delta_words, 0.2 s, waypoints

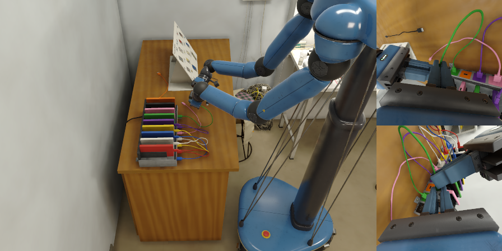R 6 1037 1305, -46 50 -74, -24 -87 -44, 11. L 28 1036 1281, -9 82 56, -40 49 -78, 6. Base. Camera 1915, -1 68 73, 100 1 0

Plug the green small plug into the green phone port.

R right 0 open 12 L close 6 B500500500
